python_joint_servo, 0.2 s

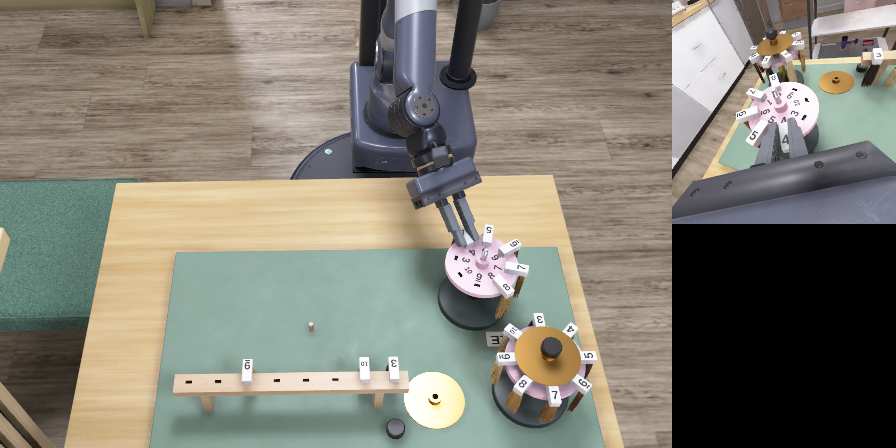R joints 3 16 100 67 27 98, 583 65 144, 74 38 -55, 46 -89 0, 14. Torso joints 268. Base. Camera 1304 -160 1144, -60 1 -80, 1 100 0
arm.servo_j([0.058, 0.272, 1.753, 1.169, 0.476, 1.704])
arm.gripper.move(0.014)
torso.move(0.268)
base.move(0.000, 0.000, 0.000)

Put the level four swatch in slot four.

arm.servo_j([-0.015, 0.242, 1.784, 1.067, 0.321, 1.894])
arm.gripper.move(0.009)
